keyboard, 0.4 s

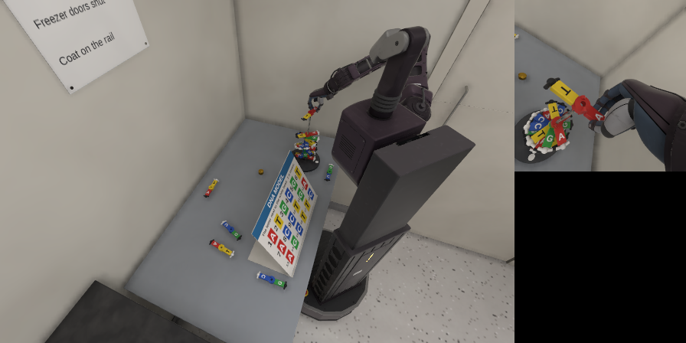R 237 667 949, 0 100 0, -75 0 66, 14, tips 13 25 104, 19 52 105, 4 52 105, -9 36 47, -18 35 43. Base. Camera 1752, -3 76 65, 100 5 0

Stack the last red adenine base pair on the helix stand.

> a1 f8 x14
